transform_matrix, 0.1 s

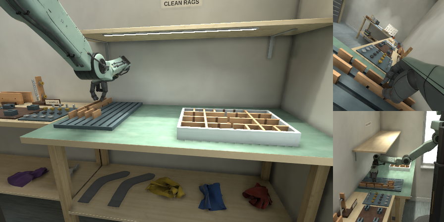R 244 647 83, -17 10 -98, -84 50 20, 16, tips 20 39 149, 31 74 150, 8 73 150, -13 48 80. Base. Camera 255 -464 295, 35 89 -28, 93 -37 -2
matrix: -0.509 -0.843 -0.172 0.244 -0.861 0.499 0.101 0.647 0.001 0.199 -0.980 0.083; gripper: 0.016; thumb: 0.020 0.039 0.149; index: 0.031 0.074 0.150; middle: 0.008 0.073 0.150; ring: -0.013 0.048 0.080
base: 0.000 0.000 0.000

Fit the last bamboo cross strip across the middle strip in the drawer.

matrix: -0.506 -0.846 -0.168 0.244 -0.862 0.496 0.100 0.647 -0.001 0.196 -0.981 0.079; middle: 0.009 0.074 0.150
